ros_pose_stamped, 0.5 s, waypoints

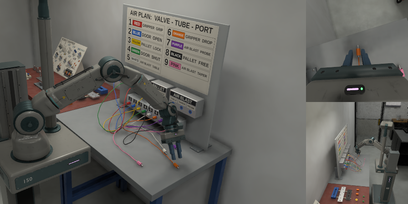R 398 546 903, 49 -11 -87, -22 -98 0, 26. Base. Camera 1134 -387 1686, -65 65 -40, 68 73 8
pose: {position: {x: 0.3978, y: 0.5461, z: 0.9031}, orientation: {x: 0.960, y: -0.105, z: 0.257, w: 0.028}}
gripper: {position: 0.0256}
base: {forward: 0.0000, left: 0.0000, turn_left: 0.000}

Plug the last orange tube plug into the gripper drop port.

pose: {position: {x: 0.3955, y: 0.5442, z: 0.8632}, orientation: {x: 0.958, y: -0.113, z: 0.261, w: 0.031}}
